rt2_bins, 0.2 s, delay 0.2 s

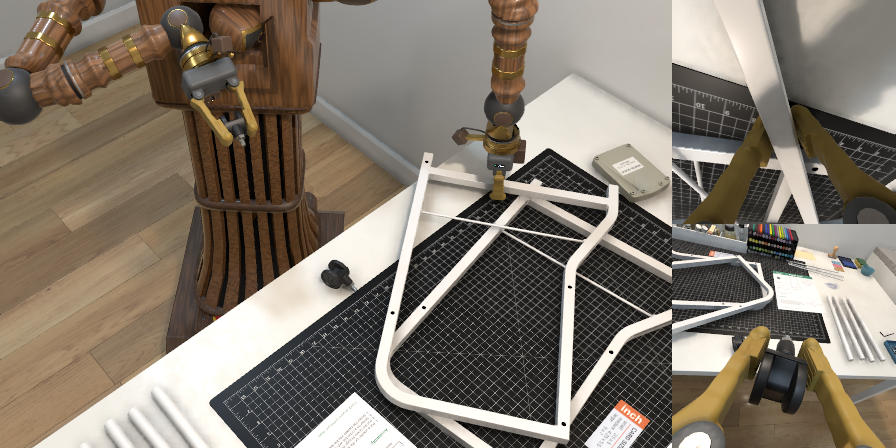R 388 60 1033, 75 52 -40, 57 -82 0, 28. L 243 544 772, 2 12 -99, -99 16 0, 13. Camera 1299 253 1878, -65 -2 -76, -5 100 1

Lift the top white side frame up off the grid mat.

0 128 128 128 128 128 128 208 129 126 147 129 137 129 255
